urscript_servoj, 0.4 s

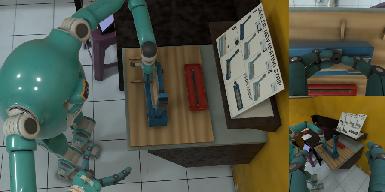R joints 51 72 20 97 131 -87 66, 412 -277 547, 24 93 -30, 97 -26 -4, 126, tips 0 -75 146, 12 74 147, -12 74 147. L joints 52 84 -51 127 -100 80 169, 350 308 101, -1 0 -100, -37 93 0, 16, tips 0 18 129, 12 -16 131, -12 -15 131. Torso joints 463. Base. Camera 634 -633 1816, -14 43 -89, 94 34 2
servoj([0.8948, 1.2506, 0.3571, 1.6994, 2.2898, -1.5244, 1.1445]) # right
rq_move(0) # right
set_thumb([0.000, -0.075, 0.146]) # right
set_index([0.012, 0.074, 0.147]) # right
set_middle([-0.012, 0.074, 0.147]) # right
servoj([0.9145, 1.4610, -0.8940, 2.2247, -1.7506, 1.3957, 2.9425]) # left
rq_move(222) # left
set_thumb([0.000, 0.018, 0.129]) # left
set_index([0.012, -0.016, 0.131]) # left
set_middle([-0.012, -0.015, 0.131]) # left
set_torso([0.463])
set_base([0.000, 0.000, 0.0000])

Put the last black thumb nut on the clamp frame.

servoj([0.9042, 1.4527, -0.9007, 2.2193, -1.7679, 1.3872, 2.9425]) # left
rq_move(252) # left
set_thumb([0.000, 0.011, 0.126]) # left
set_index([0.012, -0.008, 0.126]) # left
set_middle([-0.012, -0.009, 0.128]) # left
set_base([0.000, 0.000, -0.0001])
